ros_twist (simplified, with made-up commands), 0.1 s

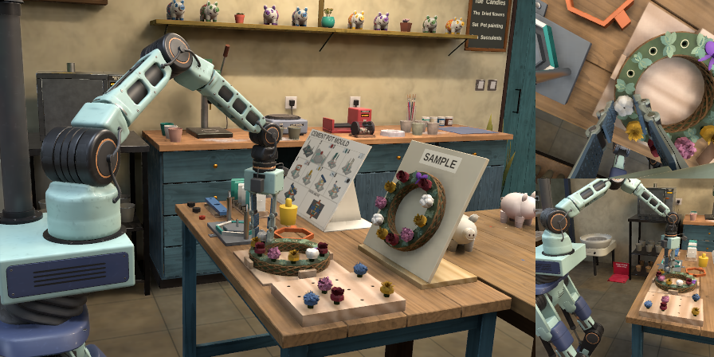R 540 291 69, 1 0 -100, 62 -78 0, 33. Base. Camera -99 -1051 551, 43 88 -21, 90 -43 3

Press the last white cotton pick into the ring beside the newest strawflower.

twist: {linear: {x: 0.000, y: 0.000, z: 0.010}, angular: {x: 0.00, y: 0.00, z: 0.00}}
gripper: {position: 0.046}
cmd_vel: {linear: {x: 0.000, y: 0.000}, angular: {z: 0.00}}
